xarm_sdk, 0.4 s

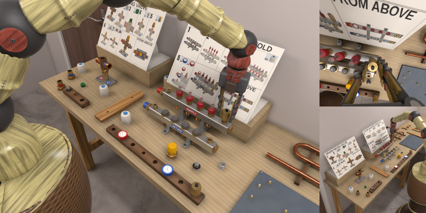R 510 -532 159, 0 0 -100, -11 -99 0, 31. Base. Camera -201 -558 760, 70 29 -65, 38 -92 0
arm.set_servo_cartesian([510.3, -531.7, 158.5, -180.0, 0.0, -6.3])
arm.set_gripper_position(200)
base.move(0.0, 0.0, 0.0)

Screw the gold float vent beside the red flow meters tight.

arm.set_servo_cartesian([510.7, -530.7, 159.5, -179.9, -0.1, -34.6])
arm.set_gripper_position(297)
